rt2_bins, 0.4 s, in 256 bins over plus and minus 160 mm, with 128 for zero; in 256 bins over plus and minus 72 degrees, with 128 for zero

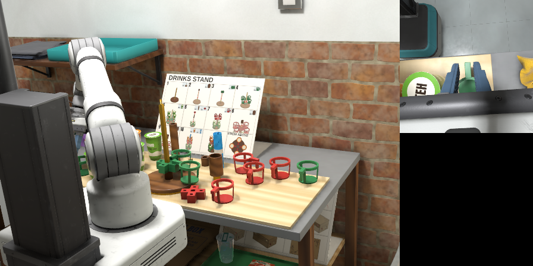R 399 531 103, -51 -3 -86, -6 100 0, 23. Camera -749 -794 714, 78 54 -32, 54 -84 -8

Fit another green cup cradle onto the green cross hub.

0 128 129 123 128 128 128 202
